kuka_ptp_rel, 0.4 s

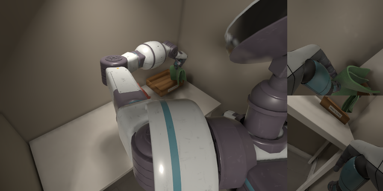R joints 0 39 -7 111 33 -42 -6, 539 -331 740, 20 -4 -98, 90 39 17, 16, tips 21 33 154, 23 84 155, 9 54 93. L joints 93 20 -93 67 73 -34 -7, 905 -61 977, 28 3 -96, -54 83 -13, 0, tips 21 -44 153, 25 -69 155, 9 -56 78. Torso joints 539. Base. Camera -158 256 1701, 73 -4 -68, -7 -100 -2

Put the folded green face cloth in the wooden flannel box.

R: PTP_REL {A1 -0.05, A2 -0.03, A3 -0.08, A4 -0.16, A5 0.02, A6 0.06, A7 -0.05}
R: GRIP(16.4)
L: PTP_REL {A1 -0.99, A2 -2.69, A3 2.15, A4 -8.94, A5 8.18, A6 -0.02, A7 -11.58}
